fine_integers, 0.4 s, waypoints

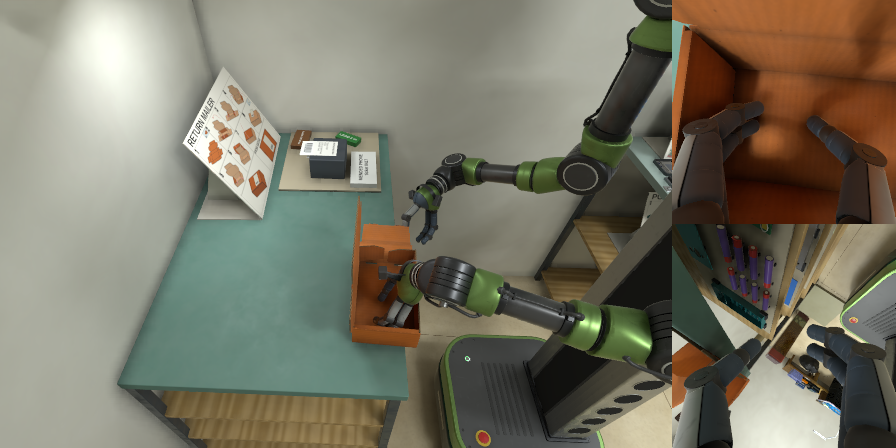R 412 -247 815, 30 63 -72, -78 -28 -56, 50, tips 0 -34 146, 12 33 147, -12 33 146. L 519 39 882, 48 5 -87, -4 -100 -8, 49, tips 0 34 144, 12 -30 146, -12 -35 146. Base. Camera 590 497 1646, 5 -69 -73, -100 -5 -2
41155,-24735,81514,-20440,12095,833,5029,0,-3444,14581,1151,3308,14688,-1152,3283,14642,51946,3879,88170,-29786,864,-7641,4934,0,3422,14425,1152,-2984,14579,-1151,-3460,14561,0,0,0

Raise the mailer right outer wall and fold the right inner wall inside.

41294,-24528,82284,-20450,12101,841,5036,0,-3428,14579,1151,3317,14682,-1151,3243,14635,51754,4130,87020,-29744,919,-7452,3434,0,3022,14425,1152,-2971,14642,-1152,-2860,14561,-1,3,1
